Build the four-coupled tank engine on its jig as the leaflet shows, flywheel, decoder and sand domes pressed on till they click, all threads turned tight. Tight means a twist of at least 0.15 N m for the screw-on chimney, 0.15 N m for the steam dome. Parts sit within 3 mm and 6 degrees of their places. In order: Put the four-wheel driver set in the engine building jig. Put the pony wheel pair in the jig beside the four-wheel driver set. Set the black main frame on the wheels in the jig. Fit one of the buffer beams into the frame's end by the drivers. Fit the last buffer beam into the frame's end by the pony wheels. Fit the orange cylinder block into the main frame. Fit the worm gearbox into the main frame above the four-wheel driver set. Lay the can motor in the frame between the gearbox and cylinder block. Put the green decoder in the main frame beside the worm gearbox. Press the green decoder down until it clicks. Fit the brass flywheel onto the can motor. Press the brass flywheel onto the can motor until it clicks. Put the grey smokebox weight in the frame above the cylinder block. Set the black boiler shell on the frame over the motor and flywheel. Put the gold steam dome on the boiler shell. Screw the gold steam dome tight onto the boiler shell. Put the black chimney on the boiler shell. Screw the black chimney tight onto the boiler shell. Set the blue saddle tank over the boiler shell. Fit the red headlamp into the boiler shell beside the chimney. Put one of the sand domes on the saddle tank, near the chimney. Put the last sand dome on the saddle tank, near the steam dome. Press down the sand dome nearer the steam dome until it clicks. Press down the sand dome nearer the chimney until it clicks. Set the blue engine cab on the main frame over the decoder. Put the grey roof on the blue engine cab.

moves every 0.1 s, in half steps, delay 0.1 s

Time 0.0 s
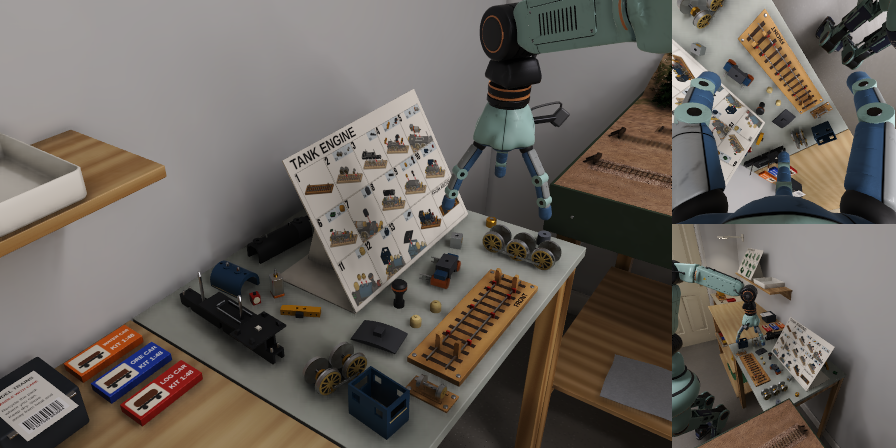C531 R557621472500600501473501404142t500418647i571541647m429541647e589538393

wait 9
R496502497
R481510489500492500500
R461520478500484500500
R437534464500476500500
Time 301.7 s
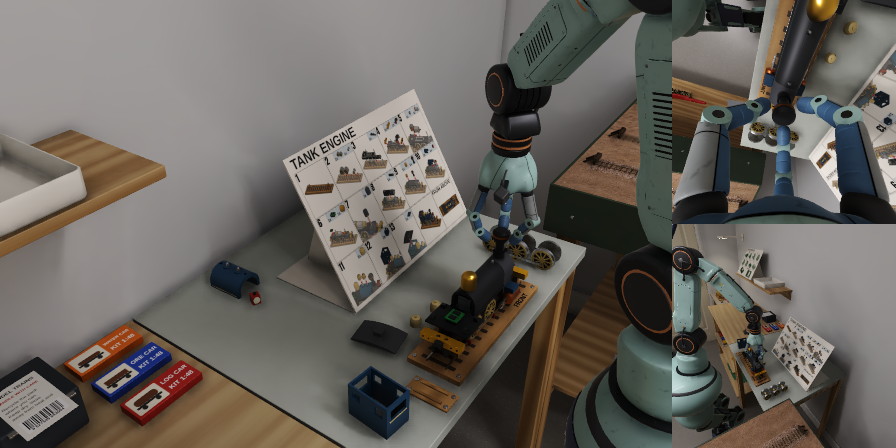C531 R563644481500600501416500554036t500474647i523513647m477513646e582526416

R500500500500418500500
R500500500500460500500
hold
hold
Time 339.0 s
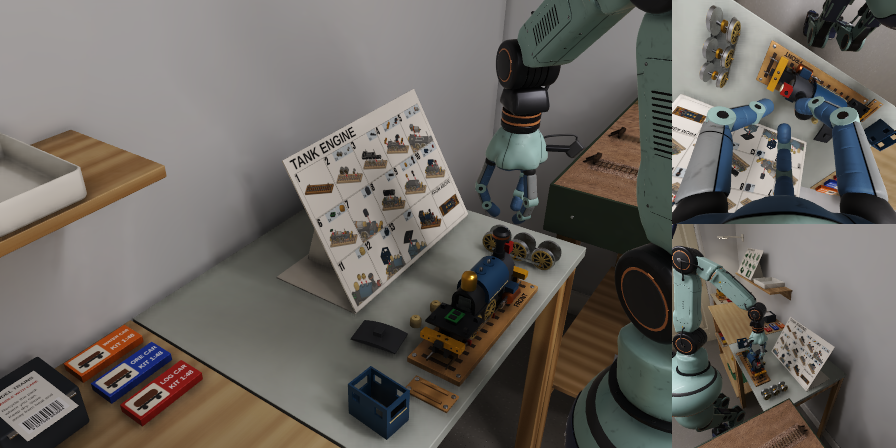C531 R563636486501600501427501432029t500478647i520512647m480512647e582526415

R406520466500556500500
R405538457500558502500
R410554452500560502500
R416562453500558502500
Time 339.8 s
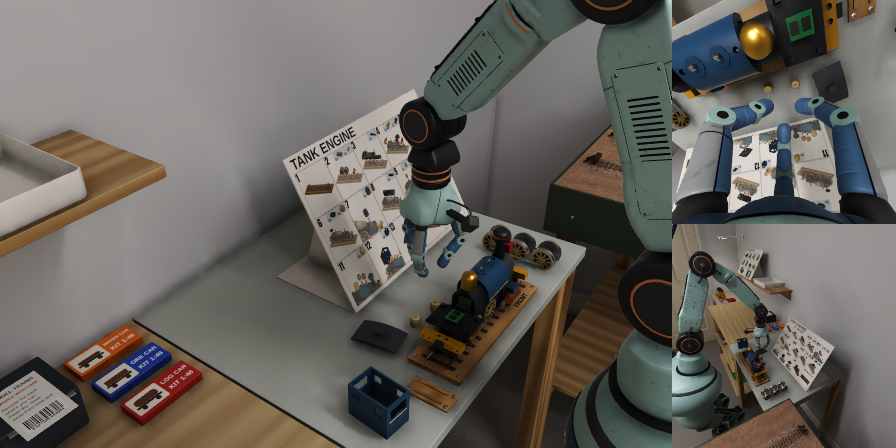C531 R527656471501600501400501506029t500478647i520512647m480512647e568531425

R480532497500518502500
R494520499
R498508500
hold
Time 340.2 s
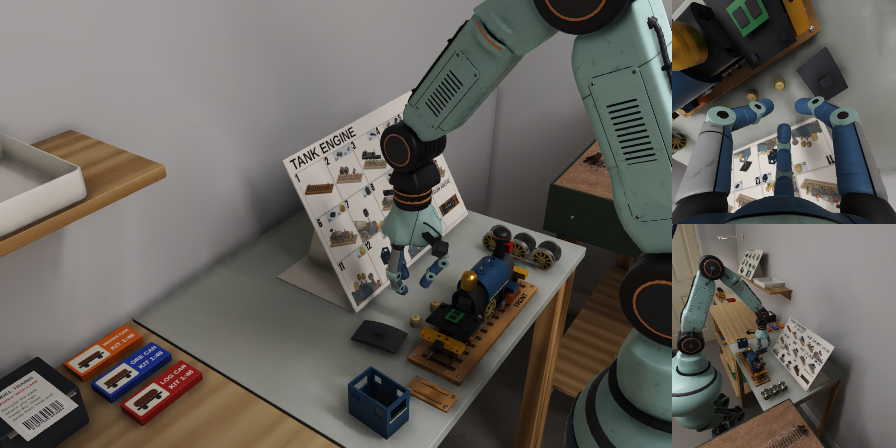C531 R524661470500600501401500514029t500478647i520512647m480512647e564533428

hold
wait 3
Rt500486500i489493500m511493500
hold
Ri490494499
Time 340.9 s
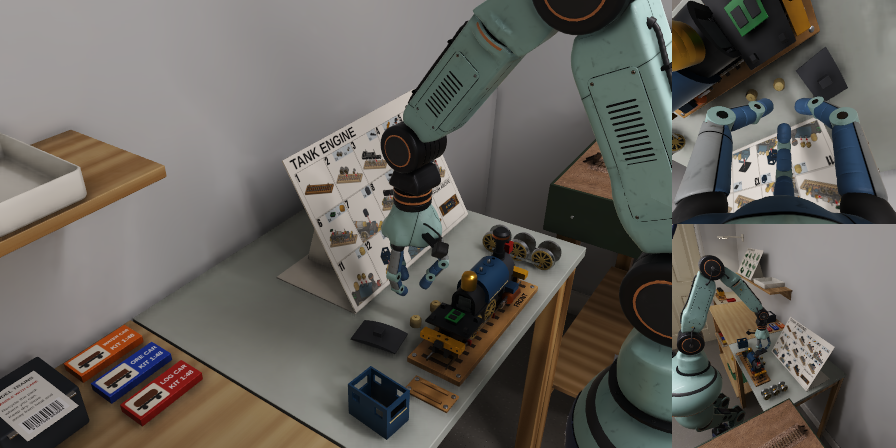C531 R524661470500600501401500514027t500471647i516509648m485509647e564533428

Rt500497500
hold
hold
hold
hold
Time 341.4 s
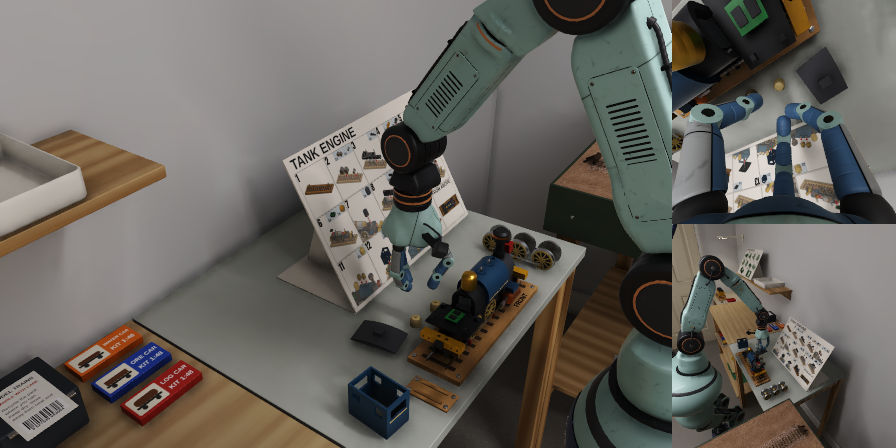C531 R524661470500600501401500514021t500464647i509505647m491505647e564533428

hold
R500518500
R500536498
R500548498498502502500
R500552500
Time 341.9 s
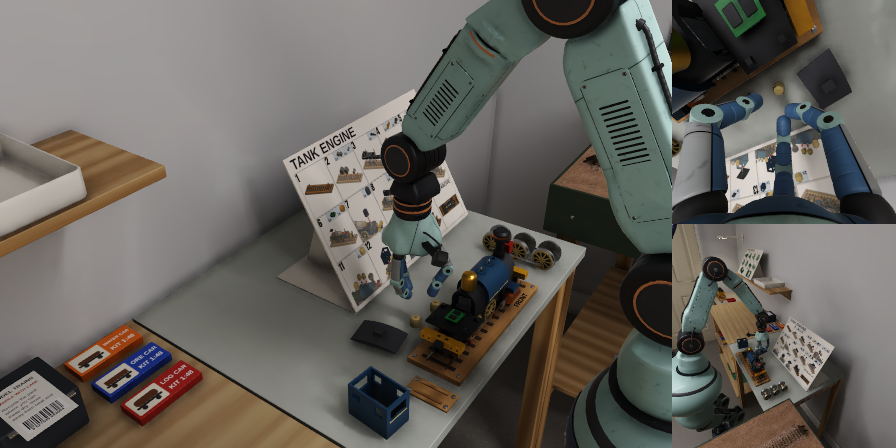C531 R524669470500600500401500515021t500464647i509505647m491505647e560536431

R500552500
R500550498
R500542498
R500530500
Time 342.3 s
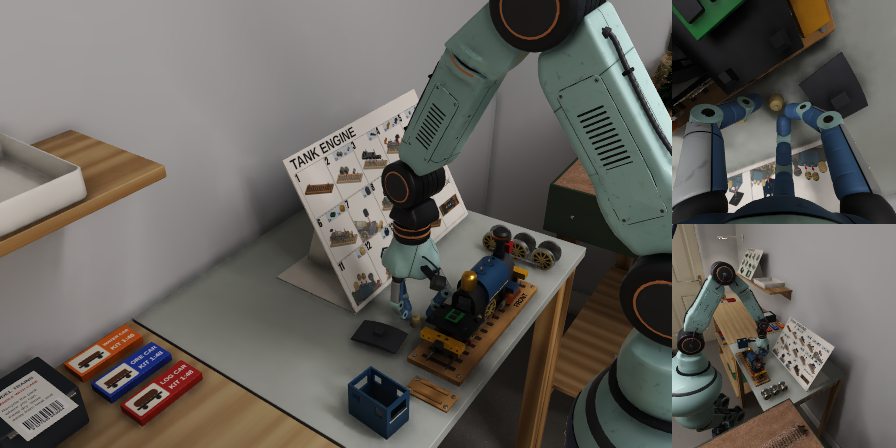C531 R524679470500600500401500515021t500464647i509505647m491505647e554541437

R500516500
hold
hold
hold
Rt500503502
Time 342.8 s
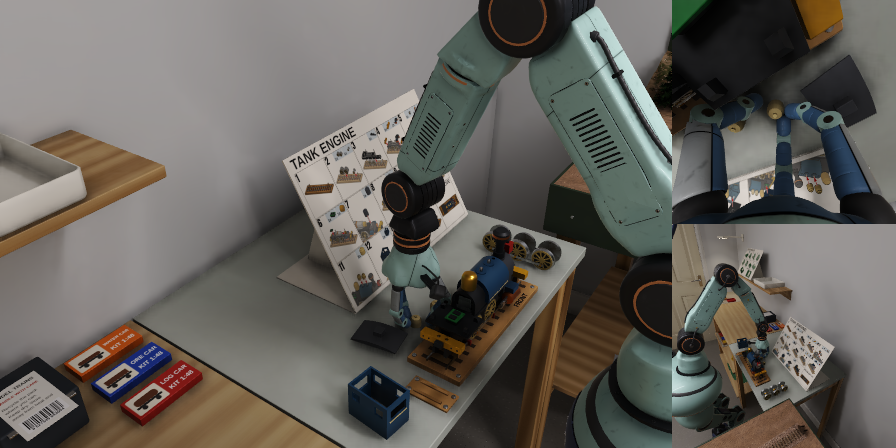C531 R524680470500600500401500515021t500464647i509505647m491505647e553542438

hold
Rt500504501
Rt500506500
Rt500507499
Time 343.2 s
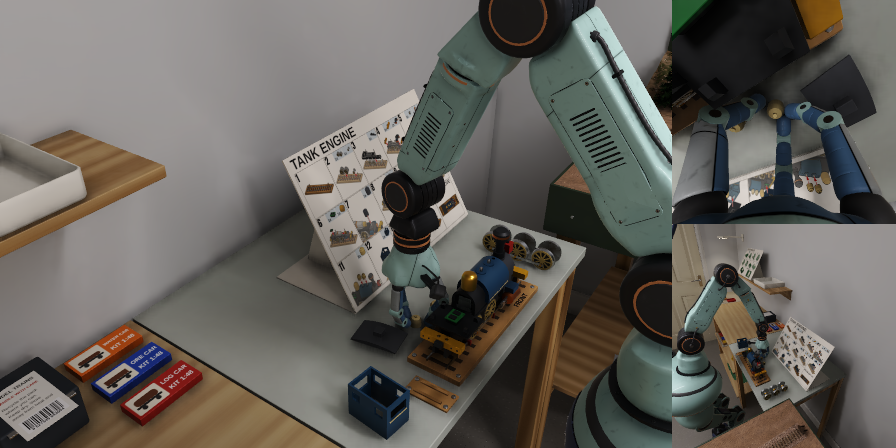C531 R524680470500600500401500515018t500469649i509505647m491505647e553542438

Rt500507499
Rt500507499
Rt500507499
Rt500507499
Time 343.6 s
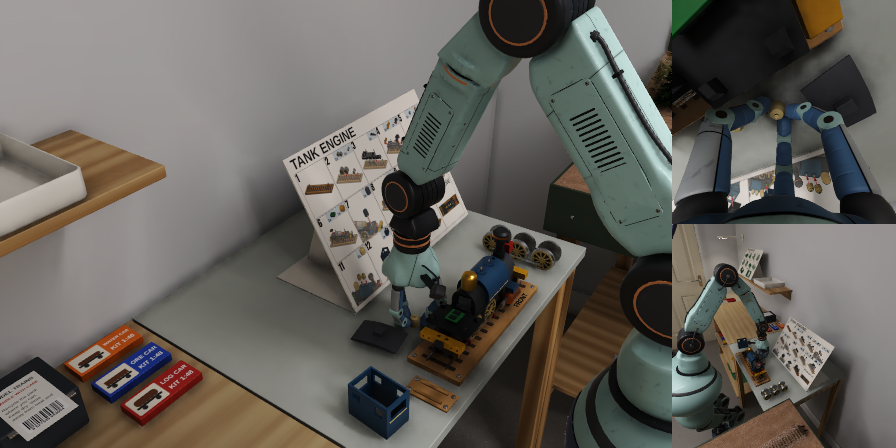C531 R524680470500600500401500515014t500476648i508506647m491506647e553542438

Rt500508498i500498500m501499499
Rt500509498i500497500m501498499
Rt500510496i500495499m502496498
Rt500511495i500494498m502494498
hold
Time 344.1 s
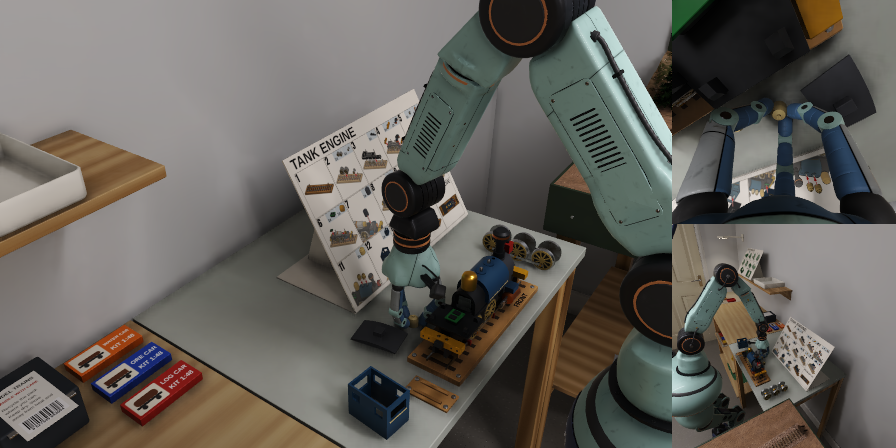C531 R524680470500600500401500515014t500478648i509507647m491507647e553542437

hold
hold
hold
R500482500
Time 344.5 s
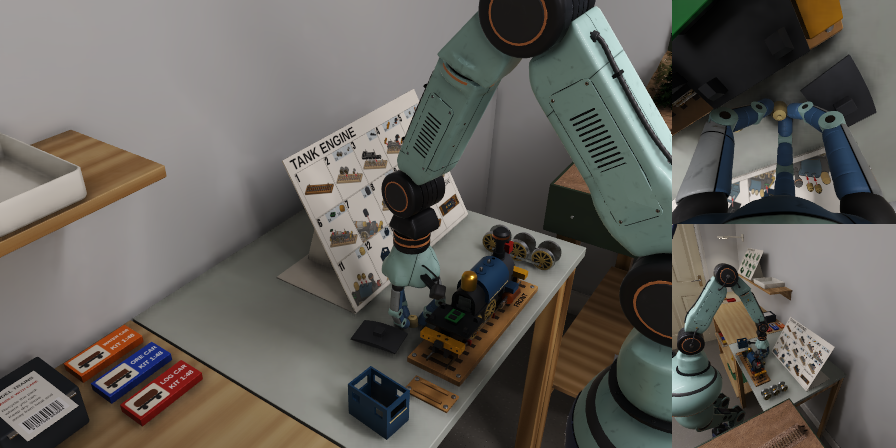C531 R524680470500600500401500515014t500478648i510507647m491507647e553542438

R502460502
R504440513502508500500
R507430523502520500500
R520422529502526500500
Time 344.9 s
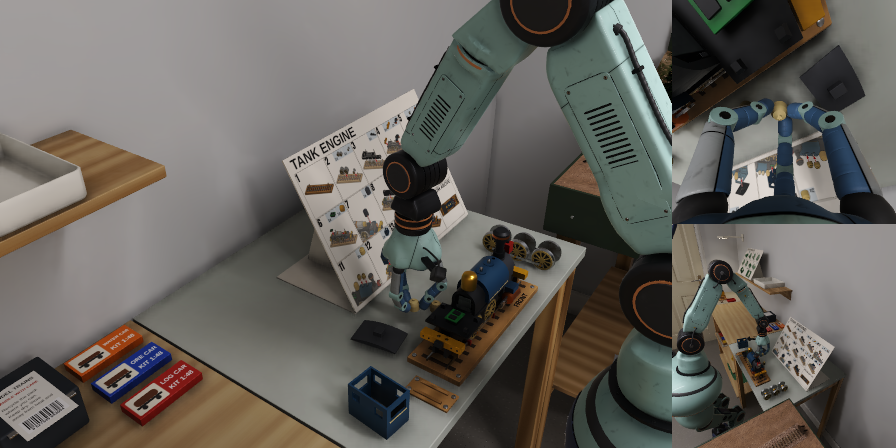C531 R525666473499600501403499524014t500478647i510507647m491507647e560536432

R536414532502528500500
R557416523502530502500
R573424511502532502500
R585434499502530500500
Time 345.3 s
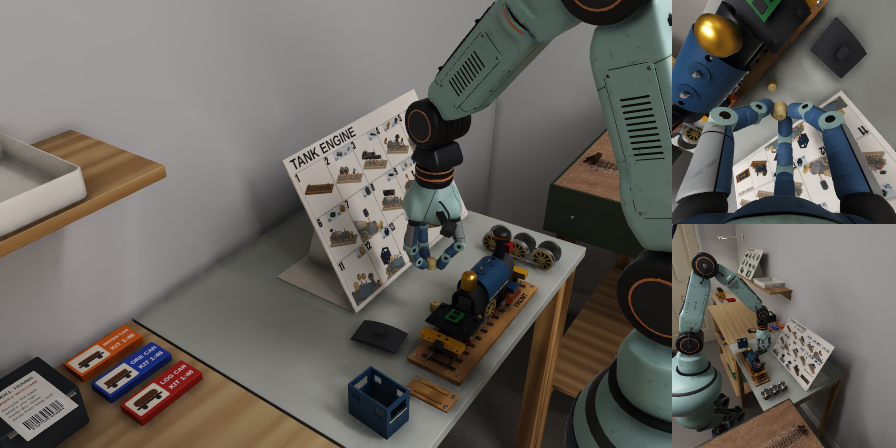C531 R539648478497600503411496546014t500478647i510507647m491507647e574529422

R587448487500526500500
R577462483500524500500
R563474485500520498500
R542496490500514498500
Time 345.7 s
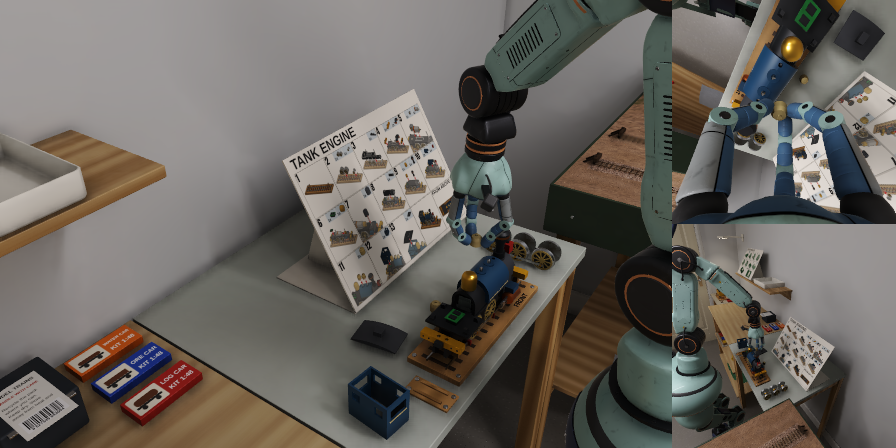C531 R553641475497600504419496559014t500478647i510507647m491507647e584525410

R521518495500508498500
R506530499
R500530500
R500518500500500500500
